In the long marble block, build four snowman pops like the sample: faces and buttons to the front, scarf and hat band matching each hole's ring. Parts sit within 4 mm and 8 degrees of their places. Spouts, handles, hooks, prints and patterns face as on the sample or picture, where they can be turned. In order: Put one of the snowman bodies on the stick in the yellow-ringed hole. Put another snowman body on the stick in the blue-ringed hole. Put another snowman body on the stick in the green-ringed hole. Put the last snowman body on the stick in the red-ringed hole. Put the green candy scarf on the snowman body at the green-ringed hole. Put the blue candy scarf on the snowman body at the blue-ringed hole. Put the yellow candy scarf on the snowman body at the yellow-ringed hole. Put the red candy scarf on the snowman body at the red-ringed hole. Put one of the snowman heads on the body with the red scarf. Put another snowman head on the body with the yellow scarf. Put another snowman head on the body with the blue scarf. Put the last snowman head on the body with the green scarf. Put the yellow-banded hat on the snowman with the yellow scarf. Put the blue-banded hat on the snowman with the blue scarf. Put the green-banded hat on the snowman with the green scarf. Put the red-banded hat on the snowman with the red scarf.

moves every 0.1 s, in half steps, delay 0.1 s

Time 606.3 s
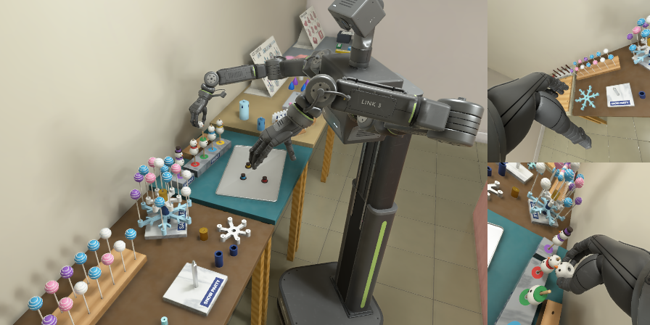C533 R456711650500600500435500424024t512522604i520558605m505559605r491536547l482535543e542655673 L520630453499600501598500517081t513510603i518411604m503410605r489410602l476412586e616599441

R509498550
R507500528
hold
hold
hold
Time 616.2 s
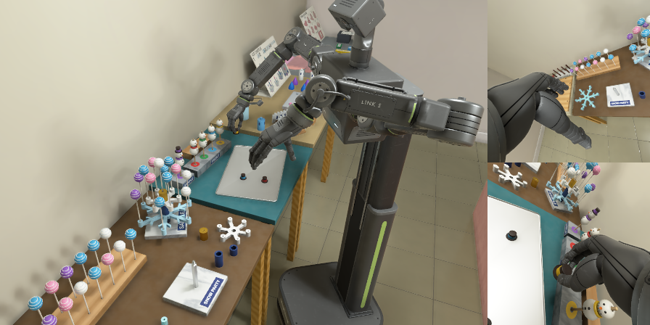C533 R492721667500600500424500435014t513527604i520553605m506553605r492534548l482534544e563628687 L520630453499600501598500517081t513510603i518411604m503410605r489410602l476412586e615599441

R417434606501506502500
R430458596r500501499l500501499
R447480577502504499500
R469494547
R486500519502502499500
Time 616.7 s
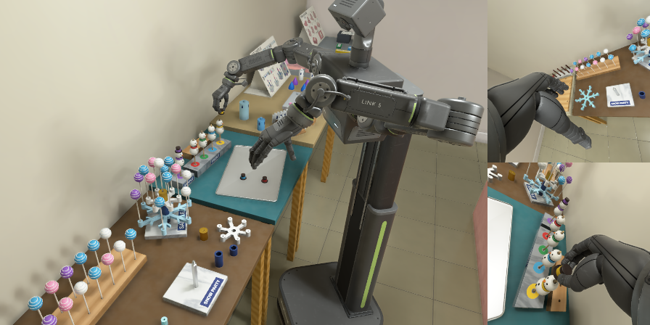C533 R476710687500600499422499437014t513527604i520553605m506553605r492535548l482535543e560645685 L520630453499600501598500517081t513510603i518411604m503410605r489410602l476412586e615599441

hold
Rr499501499
hold
hold
hold
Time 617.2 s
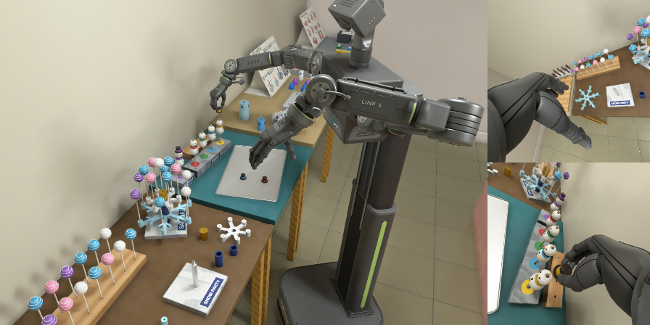C533 R475710688500600500422500437014t513527604i520553605m506553605r491536547l482535543e559646685 L520630453499600501598500517081t513510603i518411604m503410605r489410602l476412586e615599441

hold
hold
R503498498
hold
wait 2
R504516491
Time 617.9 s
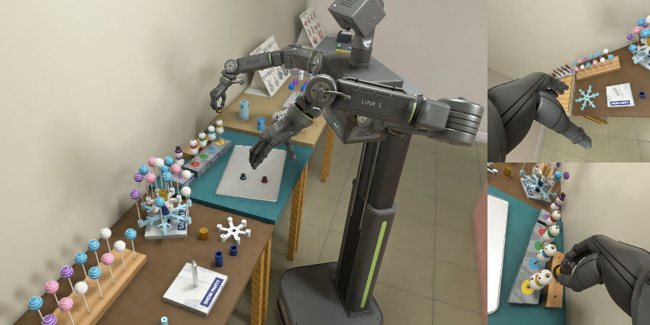C533 R475710688500600500422500437014t513527604i520553605m506553605r491536547l482535543e559645685 L520630453499600501598500517081t513510603i518411604m503410605r489410602l476412586e615599441

R506530485
R506538485
R504534491
R503526496
R503520498
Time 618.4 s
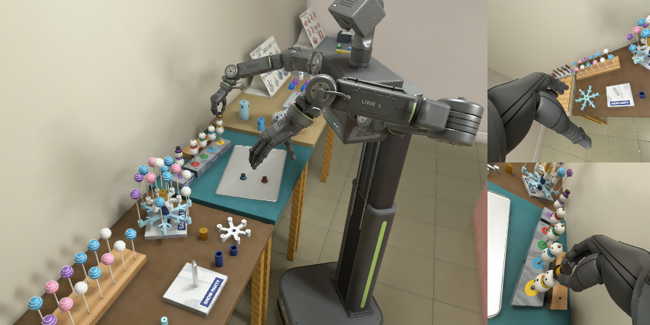C533 R476717686500600500422500437014t513527604i520553605m506553605r491536547l482535543e559649684 L520630453499600501598500517081t513510603i518411604m503410605r489410602l476412586e615599441

R502514499
R503512501
R505512504
R507514508
hold
